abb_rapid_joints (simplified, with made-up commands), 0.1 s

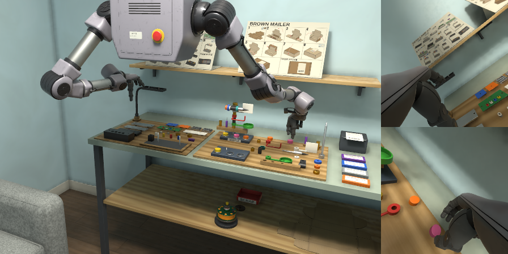R joints 29 25 49 48 -53 -46, 578 -466 840, 0 0 -100, 94 34 0, 40, tips 15 19 125, 23 75 126, 5 75 126, -11 40 66, -27 37 59. L joints -44 21 136 -17 -27 34, 339 310 1030, 50 0 -86, -86 0 -50, 96, tips 15 12 123, 26 -105 124, 5 -106 125, -16 -106 122, -40 -102 103. Torso joints 651. Base. Camera -1104 -601 1377, 88 37 -30, 39 -92 2
T_ROB_R: MoveAbsJ [29.2,25.0,49.3,48.0,-53.4,-46.4], v10, fine, tool0;
T_ROB_R: g_MoveTo 40.4;
T_ROB_R: Set_thumb [15.0,19.3,124.7];
T_ROB_R: Set_index [23.0,74.8,125.6];
T_ROB_R: Set_middle [5.0,74.6,125.8];
T_ROB_R: Set_ring [-11.3,40.3,65.7];
T_ROB_R: Set_little [-27.0,37.4,59.1];
T_ROB_L: MoveAbsJ [-44.3,20.6,136.5,-16.6,-27.2,33.9], v10, fine, tool0;
T_ROB_L: g_MoveTo 96.0;
T_ROB_L: Set_thumb [15.1,12.0,123.1];
T_ROB_L: Set_index [25.9,-105.5,124.4];
T_ROB_L: Set_middle [5.0,-106.2,125.3];
T_ROB_L: Set_ring [-16.1,-106.3,121.7];
T_ROB_L: Set_little [-39.7,-102.1,103.2];
Set_torso [651.1];
Set_base [0.0,0.0,0.0];

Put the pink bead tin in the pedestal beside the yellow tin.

T_ROB_R: MoveAbsJ [29.9,24.5,46.9,48.4,-52.1,-48.1], v100, fine, tool0;
T_ROB_R: g_MoveTo 40.6;
T_ROB_R: Set_thumb [15.1,19.2,124.7];
T_ROB_R: Set_index [22.9,74.9,125.6];
T_ROB_R: Set_ring [-11.5,40.2,65.8];
T_ROB_R: Set_little [-27.4,38.0,59.4];
T_ROB_L: MoveAbsJ [-44.3,20.7,136.4,-16.7,-27.2,34.1], v10, fine, tool0;
T_ROB_L: Set_thumb [15.0,12.0,123.1];
T_ROB_L: Set_little [-39.7,-102.0,103.2];
Set_base [-0.1,0.0,0.0];
